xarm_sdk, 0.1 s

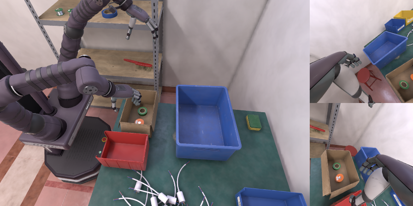R 581 -126 302, 0 -1 -100, 73 68 0, 78, tips 15 -4 139, 21 88 141, 4 89 141, -12 89 136, -27 92 121. L 615 168 467, 0 0 -100, -100 0 0, 114, tips 15 24 137, 21 -109 141, 4 -109 140, -13 -110 136, -28 -111 118. Camera 799 -603 933, -10 62 -78, 99 13 -2
right.set_servo_cartesian([580.9, -126.5, 302.0, -179.8, 0.3, 132.9])
right.set_gripper_position(579)
right.move_thumb(15.3, -4.2, 139.3)
right.move_index(20.9, 88.3, 140.7)
right.move_middle(4.0, 89.0, 140.6)
right.move_ring(-12.5, 89.3, 136.0)
right.move_little(-27.4, 92.0, 120.8)
left.set_servo_cartesian([615.1, 168.5, 467.0, 180.0, 0.0, -90.0])
left.set_gripper_position(850)
left.move_thumb(15.1, 24.4, 137.4)
left.move_index(21.0, -109.2, 140.6)
left.move_middle(4.0, -109.3, 140.5)
left.move_ring(-12.5, -110.0, 135.9)
left.move_little(-28.1, -111.1, 118.1)

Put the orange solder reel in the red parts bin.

right.set_servo_cartesian([596.8, -87.0, 263.1, -180.1, -0.2, 144.4])
right.set_gripper_position(582)
right.move_thumb(15.3, -5.3, 139.7)
right.move_index(20.9, 88.5, 140.7)
right.move_middle(4.0, 88.8, 140.6)
right.move_ring(-12.5, 88.8, 136.0)
left.set_servo_cartesian([615.2, 168.6, 466.9, 180.0, 0.0, -90.0])
